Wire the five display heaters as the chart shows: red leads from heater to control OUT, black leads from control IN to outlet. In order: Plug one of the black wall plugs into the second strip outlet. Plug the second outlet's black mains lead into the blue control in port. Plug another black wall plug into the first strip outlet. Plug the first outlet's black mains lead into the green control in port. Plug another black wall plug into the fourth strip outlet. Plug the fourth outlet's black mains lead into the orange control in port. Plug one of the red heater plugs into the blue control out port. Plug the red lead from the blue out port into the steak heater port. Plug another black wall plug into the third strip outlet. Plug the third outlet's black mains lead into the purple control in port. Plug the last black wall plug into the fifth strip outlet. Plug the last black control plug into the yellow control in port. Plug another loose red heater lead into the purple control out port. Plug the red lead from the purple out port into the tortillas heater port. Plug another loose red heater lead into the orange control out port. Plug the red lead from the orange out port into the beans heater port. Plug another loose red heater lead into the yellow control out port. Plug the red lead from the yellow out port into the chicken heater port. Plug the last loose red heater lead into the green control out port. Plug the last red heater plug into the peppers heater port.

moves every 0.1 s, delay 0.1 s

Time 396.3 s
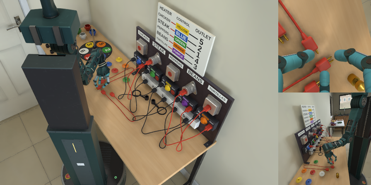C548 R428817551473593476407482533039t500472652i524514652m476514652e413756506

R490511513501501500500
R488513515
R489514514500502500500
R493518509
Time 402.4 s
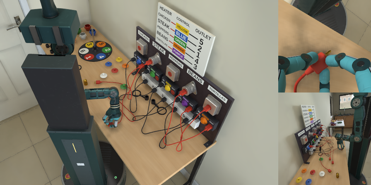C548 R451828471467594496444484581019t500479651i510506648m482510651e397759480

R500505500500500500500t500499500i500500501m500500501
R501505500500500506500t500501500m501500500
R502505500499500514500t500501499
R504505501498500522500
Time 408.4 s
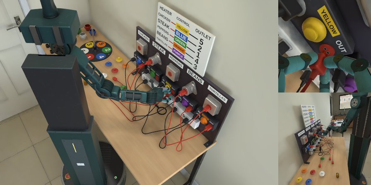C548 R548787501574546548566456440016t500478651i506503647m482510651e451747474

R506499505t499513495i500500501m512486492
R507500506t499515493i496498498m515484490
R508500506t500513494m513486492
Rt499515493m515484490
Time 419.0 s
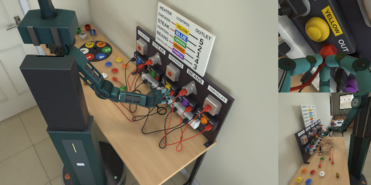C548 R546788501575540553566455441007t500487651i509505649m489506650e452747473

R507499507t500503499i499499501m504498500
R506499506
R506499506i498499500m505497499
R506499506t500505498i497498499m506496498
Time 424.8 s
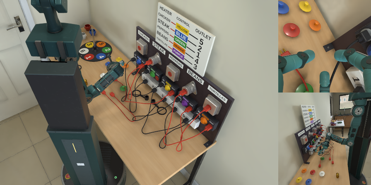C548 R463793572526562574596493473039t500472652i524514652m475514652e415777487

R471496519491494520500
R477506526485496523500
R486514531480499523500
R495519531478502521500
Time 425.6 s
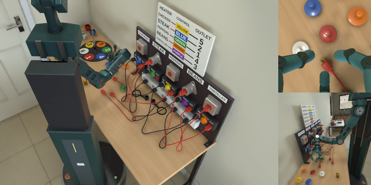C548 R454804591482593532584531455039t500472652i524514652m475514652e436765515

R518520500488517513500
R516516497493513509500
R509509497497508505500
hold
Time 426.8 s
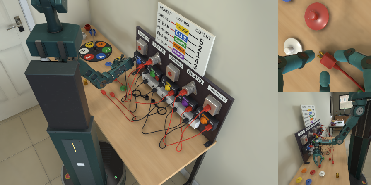C548 R453822583475594525567535435039t500472652i524514652m475514652e434768509

R497524496
R501518500
R501511501
R500505500
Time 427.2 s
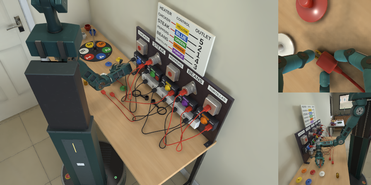C548 R452829582475594525567535435039t500472652i524514652m476514652e434768509

hold
Ri501501501
Rt500503500i499499501m500500501
Rt500505500i497498501m503499501
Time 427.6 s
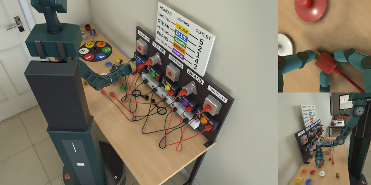C548 R452829582475594525567535435038t500472652i523514652m476514652e434768509

Rt500505500i496498500
R499502500t500505500i496498500m503498500
Rt500505500i496498500m503498500
Rt500500499i501500500m503498500
Rt500502499i497498499m503498499
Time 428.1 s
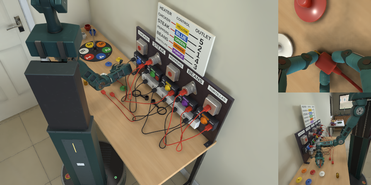C548 R452829582475594525567535435029t500478652i520511652m480512652e434768509

Rt500506497i492496496m507496497
Rt500509497i489493495m510494496
R500496500
R500491500m509495496
R500485500m510494495
R499483500t500503499i490494495m511494495
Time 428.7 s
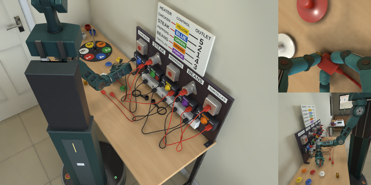C548 R452826582475594525567535435022t500485650i518511652m480511652e433769508

R499489500t500499500i490495496m511494495
Rt500498501i491496496m509496496
Ri490496496m509496496
Rt500501499i491495496
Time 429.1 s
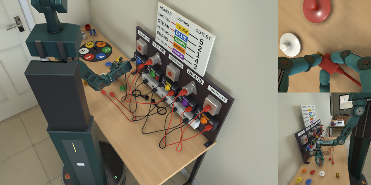C548 R452823582475594525567535435023t500484651i518511652m481511652e433769508

R501497500t500502499
R503483502501498500500t500502499
R505468503501497499500
R503460499497500496500i490494495
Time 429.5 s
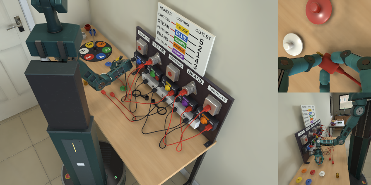C548 R453819582475593525569536437022t500485650i518511652m480511652e433769508

R498460495494505495500
R489475493493515495500m509495495
R482491491494524496500
R480501490496528497500m510495496
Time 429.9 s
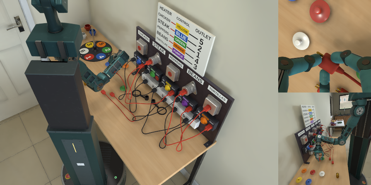C548 R450806579487597520557524421022t500485650i518510652m480511651e427772505

R480503491499529499500
R482505493503529500500
R486509495506527500500
R493525501504520500500i490495496
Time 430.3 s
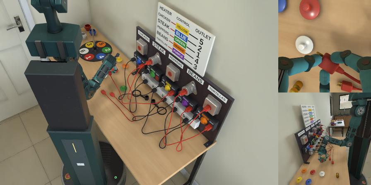C548 R443807577496597525524525406022t500485650i518510652m480511652e417776495

R500540506501512500500
R503541507499505500500
R504534505498501500500
R503523503
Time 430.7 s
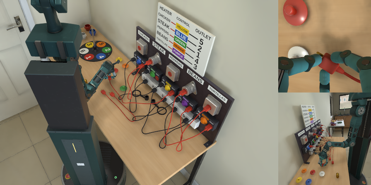C548 R443824579500597526509526404022t500485650i518510652m480511652e412777490

R501514500i490495495
R500507499500500500500i490495495
R500504499i490495495
R500502501
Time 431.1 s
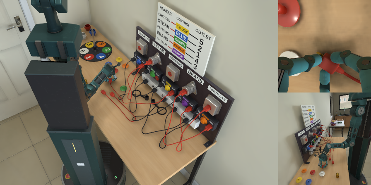C548 R444828579500597525510525404022t500485650i518510652m480511652e412777490

Ri490495496
Ri490495496
Ri490495496
Ri492496497m508496497
Ri497499499m503499499
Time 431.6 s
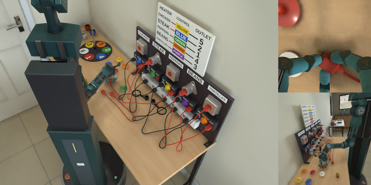C548 R444828579500597526510525404022t500485650i518510652m480511652e412777490

R500500500501500500500t500499500i501500500m499500500
R500500498506499501500
R500501497512499502500
R500502495518499503500
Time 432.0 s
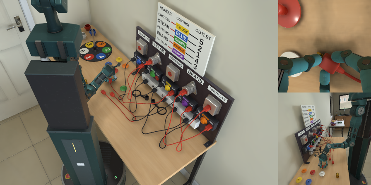C548 R444828579499596529510529405025t500485650i520511652m479512652e412777489

R500502495522499503500
R500502494524499503500
R500503495524499503500i499499499
R500504495524499503500
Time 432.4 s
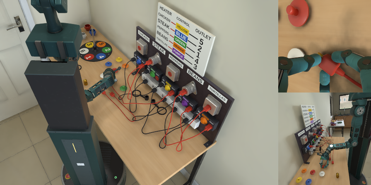C548 R443828577493580559509560420025t500484650i520511652m479512652e406777480

R501503496523499503500
R502502497520499502500m502499500
R501502498516500502500t500497503i501501501m499500501
R501501499510500501500t500499503
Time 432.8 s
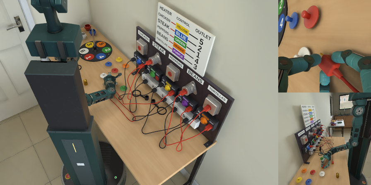C548 R444829576490560579507580440025t500484650i519511652m479512652e407777481

Rt500501502
Rt500504500
Rt500505500
Rt500505500
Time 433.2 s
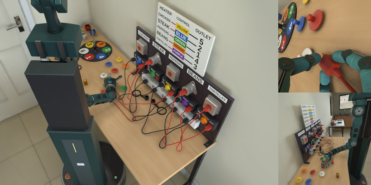C548 R444829576490552585506585448026t500485653i521512653m479512652e408777482

Rt500505500
Rt500505500
Rt500505500
Rt500503498i496497498m504498498
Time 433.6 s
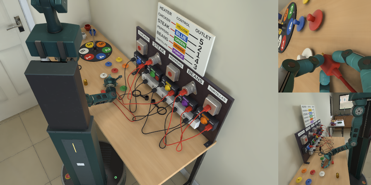C548 R444829576490553584506585448022t500490653i521512653m479512652e409777482

Rt500509494i486492494m514492494
Rt500516490i478488488m522487488
Rt500518489i477487486m524486486
R499496500t500516490i478487487
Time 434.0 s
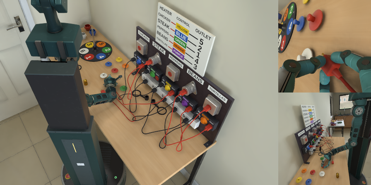C548 R444829576489553584506585448016t500494651i518510652m481511652e409777482

R499491500
R500485501t500512493
R500484501t500507496i477487486
R500489500t500504498i476487485m524487485
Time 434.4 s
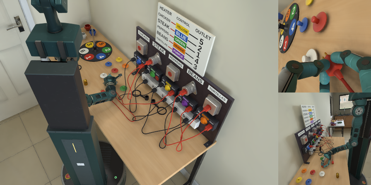C548 R444824576489553584506585447012t500501647i518510652m481511651e407778481

Ri475487485m525487485
R500499500i475488485m525487485
Ri475488485m525488486
Rt500504498i475488485m525488486
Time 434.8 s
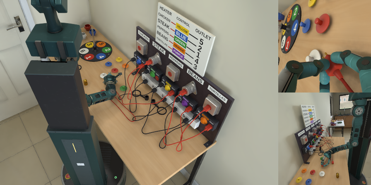C548 R444823576489553584507585447012t500501647i518510652m481511651e406777480

R499497500501501500500t500506497i472487483m528487483
R497482502503505499500t500507496i470487481m530486481
R495465503506509499500i470487480m530486480
R497451503508514500500i469487480m530486480
R502444501508518501500t500506496i469487479m531487480
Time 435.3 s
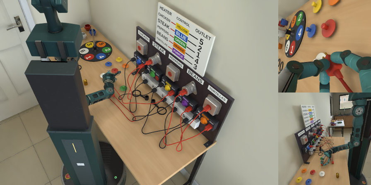C548 R443812577498548588502588452012t500501647i518510651m482511651e399777473

R513446500506520503500i469487480m531487480
R524451500504522504500t500506497i469488479m531487480
R532456500502523503500t500505497i468488479m531487479
R535461499500523502500i468488479m531487480
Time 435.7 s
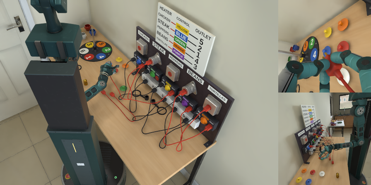C548 R449792577519542589488591460012t500501647i518510651m482511651e396776467

R539462499499524501500t500505498i468488479m531488480
R540462499498524501500t500504498i468488479m531488480
R541462500498523501500i468488479m531488480
R543462501498523501500i467488478m532488479
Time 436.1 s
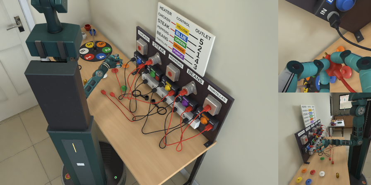C548 R467774577550544575471589466012t500501648i518510651m482511651e402777473

R544462502498522501500t500503498i467488478m532488479
R542463503497521501500t500503499i468489479m532489480
R534469503497517501500i468489479m531489480
R525476503497513501500t500502499i467489478m532489479
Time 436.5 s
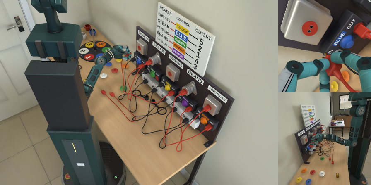C548 R483760577567547557461588473011t500500648i518510651m482511651e410777487

R513487501498507501500i467489478m532489479
R504495500i467489478m532489479
Rt500501500i468490479m531490480
Ri468490479m532490480
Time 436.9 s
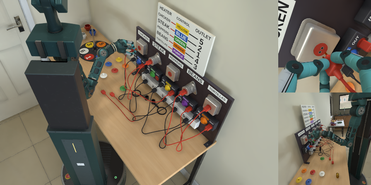C548 R490754578572550548457587475011t500500648i518510651m482511651e415776496

R501500500i467490479m532490480
R504501502500501499500i467490478m532490479
R506501504501501499500t500500501i467490478m532490479
R506501504i467490478m532490479
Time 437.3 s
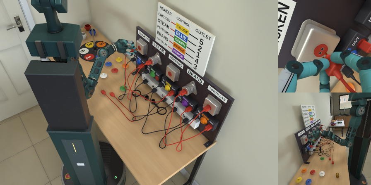C548 R491754578573549547457587476011t500500648i518510651m482511651e416776497

R506500503i467490478m532490479
R505499504i467490478m532490479
R506499505t500501499i467491478m532490479
R507500505i467491478m532490479
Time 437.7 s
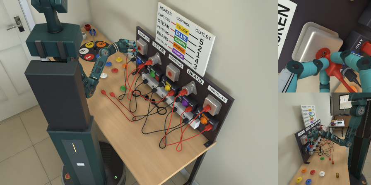C548 R494754580573549548457587476011t500499649i518510651m482510651e417775499

R508500505i467491478m532490479
R507501504t500501500i467491478m532491479
Ri467491478m532491479
Ri467491479m532491480
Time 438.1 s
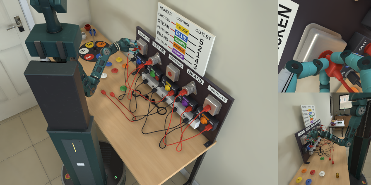C548 R495754581573549548457587476011t500499648i518510651m482510650e418775500

Ri467491479m532491480
Rt500501500i476489486m523490487
R502500501t500501500i490497496m509498496
R501500500t500499500i500500501m500500501
Ri501500500m499500500
R501501500t500497500i501500500m499500500
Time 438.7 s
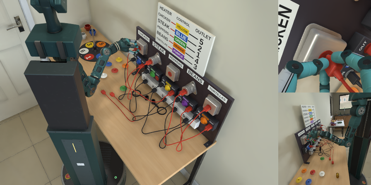C548 R496754581573549548457587476014t500499649i520511652m480511651e418775500

Rt500497500i501501499m499501499
Rt500491501i504503500m496503500
Rt500481503i509505500m491505501
Rt500481503
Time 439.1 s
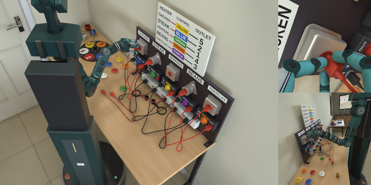C548 R496754581573549548457587476021t500494649i522512651m478513651e418775500

Rt500487502i503502501m496502501
R498500499500500499500t500493501i499500501m500500501
R492503495501498497500t500494502i497498501m502499501
R487506491502497494500t500495501i496498500m503498500
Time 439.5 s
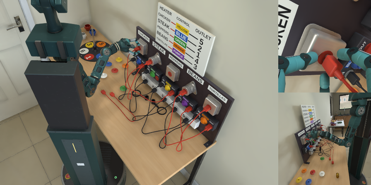C548 R495754581574548548458588476042t500477651i528516652m472516652e417775499

R484508488502497493500t500499501i496498500m504498500
R484507489502497493500t500502500i498499500m502499500
R490504494502497496500i497498500m504498500
R497502499t500504499i496498499m504498499
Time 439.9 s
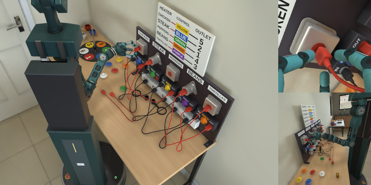C548 R489757576575540552467592477039t500473653i524514652m475514652e412777489

R501501501500500500500t500501500i498499500m502499500
Rt500502499i498499499m502499499
Rt500499500i500500501m501500500
Rt500502500i498499500m502499500
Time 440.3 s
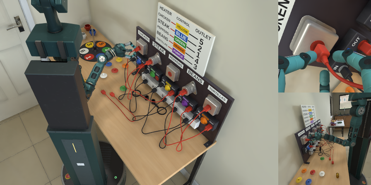C548 R489757576575539553468592478032t500476652i521512652m478513652e411777488

Rt500508501i494496501m506497501
Rt500510500i491495500m509495500
Rt500503499i495497498m504498499
Rt500502500i498499500m501499500
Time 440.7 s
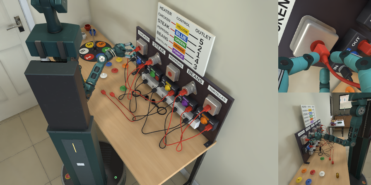C548 R489757576575539553468592478017t500484652i515509653m484509652e411777488

Rm501499500
Rt500504499i496498499m504498499
Rt500502500i498499500m501499500
Rt500501500i498499500m501500500
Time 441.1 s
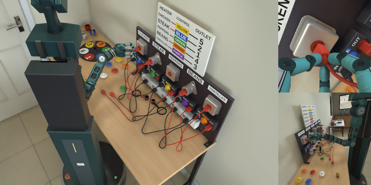C548 R489757576575539553468592478013t500486652i513507652m487508652e411777488

Rt500503499i495497498m504498498
R501500500t500507497i490494495m509495496
R505498503t500499500i501500500m501500501
R510497507t500497501
R512498508t500496502m499501502
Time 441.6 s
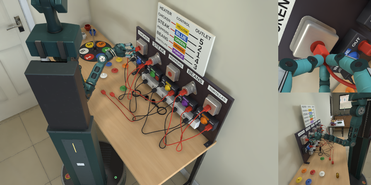C548 R489757576575539553468592478006t500490651i510506652m489506651e411777489

R513501508t500495503i501501501
R515501509t500498501
R514501508t500503498i496498498m504497498
R513499508t500507496i492495496m508495496
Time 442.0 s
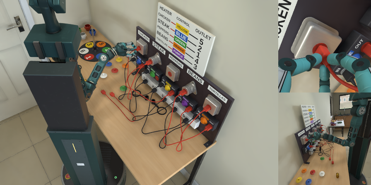C548 R491756578575539553468592477011t500485653i512507652m488507652e413777491

Rt500508496i490494495m510494495
R513498508t500505498i491495496m509495496
R512497507t500502500i493496497m507496497
R510498506t500501500i492495497m508495497
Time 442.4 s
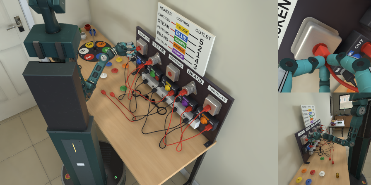C548 R491756578575540553468592477006t500492649i511506651m489507651e413777492

R508499504t500501499i491495496m509495496
R508500504t500502499m510494496
hold
hold
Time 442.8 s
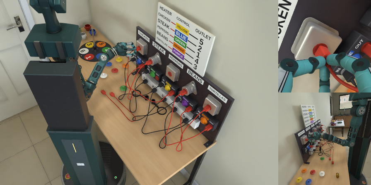C548 R491756578575539553468592477005t500493649i511506651m489506651e413777491

R503499501t500501500i495497498m505497498
R498497497t500500499i500500499m500500499
R494491495t500498500i501501500m499501500
R490484492t500497501i502501500m499501500
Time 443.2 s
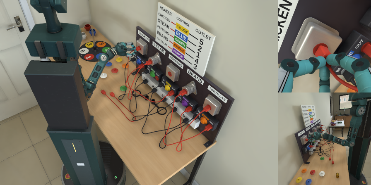C548 R491756578575539553468592477005t500493649i511506651m488507651e412777490

R486479490t500495501i503502500m497502500
R485480490t500487502i509505501m491505501
R492488494t500483502i511507501m489507501
Rt500487502
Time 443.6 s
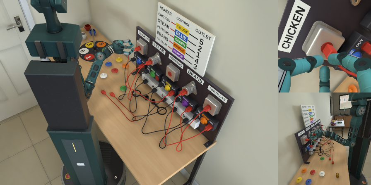C548 R485747573575539553468592478021t500483650i517510651m483510652e411777489

R501500501t500493502
Rt500497501
R497500499499499499500t500502500i499499500m502499500
R488501495498496492500t500502499m502499499
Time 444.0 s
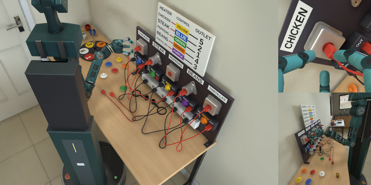C548 R485747574575539553468592478038t500473653i524514652m476514652e411777489

R476505492496492485500t500505498i494497498m506496498
R467514491495486484500t500502501i498499501m502499501
R464522493495481487500t500501500i499499500m502499500
R472522496495483493500t500499501i501501501m499500501
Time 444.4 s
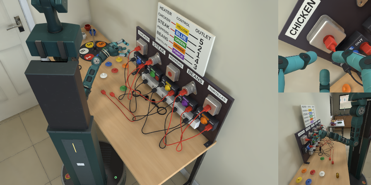C548 R476750571574529560487595470029t500477651i520511651m480511651e405777477

R484519499496488497500t500500501i500500501
R492515501498492498500t500500501
R493514501498493499500
R491515500497493499500
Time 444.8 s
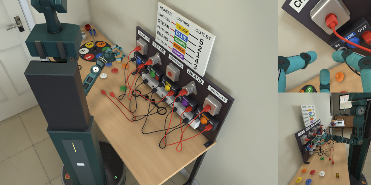C548 R468758570564528572501593464031t500476653i521512653m480512652e399776467

R490519499495491497500
R488530498490487494500
R488537497485485489500
R489538495481486484500
